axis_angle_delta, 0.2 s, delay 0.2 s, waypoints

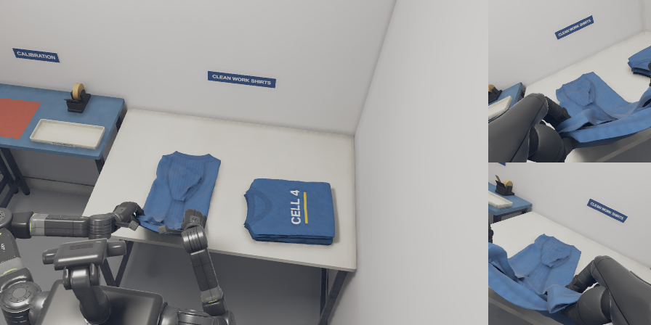R 462 -93 1003, 19 28 -94, 98 1 21, 0, tips 15 36 126, 21 51 126, 6 51 127, -13 48 122, -27 49 109. L 459 70 1002, 20 -28 -94, -98 -1 -20, 0, tips 14 -44 122, 24 -55 126, 4 -54 125, -13 -49 122, -28 -51 109. Base. Camera -436 -375 2444, 65 6 -76, 14 -99 4

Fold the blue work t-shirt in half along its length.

right position: 0.0 0.5 -0.9; rotation: 0.01 1.00 0.00 11.2; gripper: 0.0; thumb: 0.4 3.6 -1.7; index: -0.2 -2.0 -0.9; middle: 0.0 -1.1 -0.6; ring: 0.0 0.0 0.0; little: 0.0 0.1 0.0
left position: -0.1 0.1 -0.8; rotation: 0.03 1.00 0.00 11.0; thumb: 0.4 -2.4 -1.3; index: -0.4 1.6 -0.7; middle: 0.1 0.7 -0.4; ring: 0.0 -0.1 0.0; little: 0.0 0.0 0.0
base: 0.1 0.0 0.0
